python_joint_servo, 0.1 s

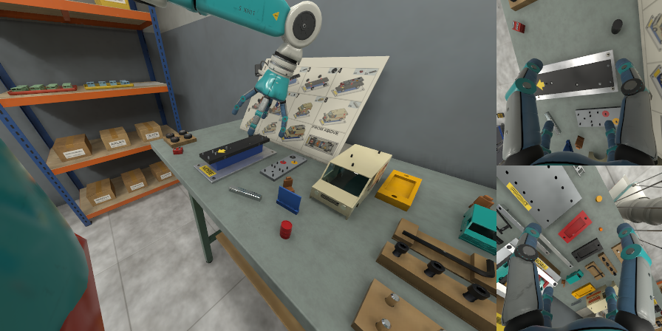R joints 77 76 -53 126 106 -98 -21, 354 -276 253, 0 0 -100, 0 100 0, 126, tips 0 -73 123, 72 0 123, 0 72 123, -72 0 123. L joints 83 54 -87 83 -91 95 70, 497 335 113, -15 33 -93, 91 42 0, 126, tips 0 71 124, 71 0 123, 0 -70 123, -70 0 123. Torso joints 487. Base. Head 42 32. Camera 143 59 252, 63 56 -53, 66 -75 0
right.servo_j([1.337, 1.331, -0.929, 2.199, 1.842, -1.714, -0.374])
right.gripper.move(0.126)
right.move_thumb(0.000, -0.073, 0.123)
right.move_index(0.072, 0.000, 0.123)
right.move_middle(0.000, 0.072, 0.123)
right.move_ring(-0.072, 0.000, 0.123)
left.servo_j([1.445, 0.938, -1.522, 1.453, -1.596, 1.650, 1.230])
left.gripper.move(0.126)
left.move_thumb(0.000, 0.071, 0.124)
left.move_index(0.071, 0.000, 0.123)
left.move_middle(0.000, -0.070, 0.123)
left.move_ring(-0.070, 0.000, 0.123)
torso.move(0.487)
base.move(0.000, 0.000, 0.000)
head.move(0.725, 0.557)

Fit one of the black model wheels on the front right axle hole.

left.servo_j([1.432, 1.002, -1.559, 1.480, -1.641, 1.681, 1.487])
left.move_middle(0.000, -0.071, 0.123)
base.move(0.000, 0.000, 0.001)
